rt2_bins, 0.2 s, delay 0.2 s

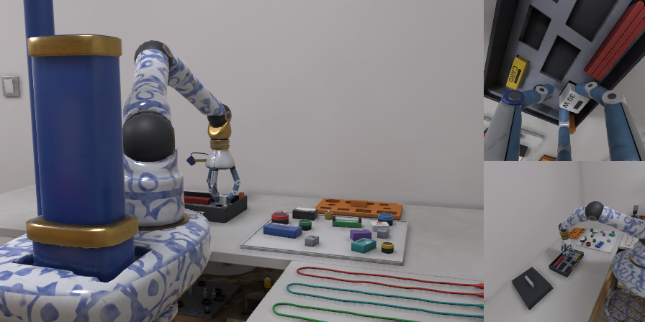R 599 57 52, 0 0 -100, 100 -3 0, 40, tips 0 -27 146, 25 14 147, -25 14 147. Base. Camera -862 -522 401, 93 32 -15, 33 -94 -1

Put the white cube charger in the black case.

0 128 128 125 128 128 128 209 128 128 128 127 128 128 129 128 128 128 128 128
